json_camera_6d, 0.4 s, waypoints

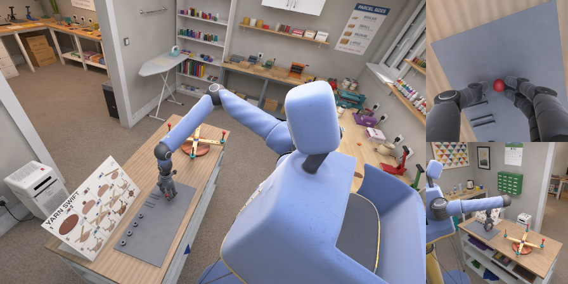R -287 321 1202, -12 75 65, 78 48 -40, 31, tips 0 -27 176, 15 26 178, -15 26 178. Base. Camera 1093, 13 -75 -65
{"arm": {"position": [-0.287, 0.321, 1.202], "rotation": [0.614, -0.458, 0.643, 0.779, 0.480, -0.403], "gripper": 0.031, "thumb": [0.000, -0.027, 0.176], "index": [0.015, 0.026, 0.178], "middle": [-0.015, 0.026, 0.178]}, "base": [0.000, 0.000, 0.000]}

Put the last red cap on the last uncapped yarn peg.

{"arm": {"position": [-0.288, 0.325, 1.206], "rotation": [0.614, -0.456, 0.644, 0.779, 0.480, -0.402], "gripper": 0.031, "thumb": [0.000, -0.027, 0.177], "index": [0.015, 0.026, 0.178], "middle": [-0.015, 0.026, 0.178]}, "base": [0.000, 0.000, 0.000]}
